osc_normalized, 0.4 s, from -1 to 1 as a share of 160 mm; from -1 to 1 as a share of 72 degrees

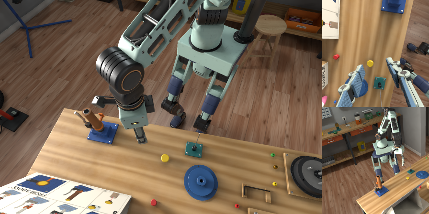R 548 45 1045, 0 0 -100, -69 -72 0, 53. Base. Camera 684 247 1574, -39 -32 -86, -57 82 -5

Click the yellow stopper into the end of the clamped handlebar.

[-0.075, 0.371, -0.396, 0.000, 0.000, 0.000, 0.23, 0.000, 0.000, 0.000]
